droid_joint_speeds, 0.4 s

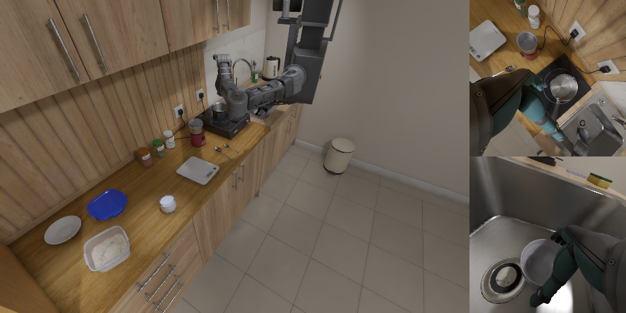R joints -11 12 0 86 -29 -76 125, 373 -447 785, 28 -8 -96, -32 -95 -1, 96, tips 15 -24 116, 21 118 117, 4 118 118, -13 119 114. L joints 78 58 -67 120 -91 83 -45, 474 120 1272, -3 -80 -60, -35 -55 76, 96, tips 15 12 123, 21 -106 124, 4 -106 125, -13 -107 122. Torso joints 534. Base. Camera -96 1355 1857, 28 -69 -66, -93 -37 0

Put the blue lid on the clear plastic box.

[-0.10, 0.01, 0.06, 0.35, 0.04, -0.20, -0.15, 0.00, 0.000, 0.000, 0.000, 0.000, 0.000, 0.000, 0.000, 0.000, 0.000, 0.000, 0.000, 0.000, 0.00, 0.00, 0.00, 0.00, 0.00, 0.00, 0.00, 0.00, 0.000, 0.000, 0.000, 0.000, 0.000, 0.000, 0.000, 0.000, 0.000, 0.000, 0.000, 0.000, 0.000, 0.000, 0.000, 0.000]
